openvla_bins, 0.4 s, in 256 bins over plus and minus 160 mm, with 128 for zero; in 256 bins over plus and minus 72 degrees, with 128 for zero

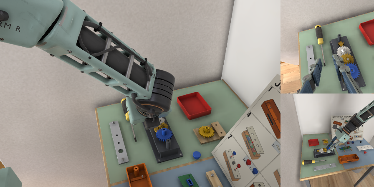R 5 72 735, -8 27 96, 96 -22 15, 32. Base. Camera 652, -7 -76 -64

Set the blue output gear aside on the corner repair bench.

171 126 116 128 128 128 59 128 128 128
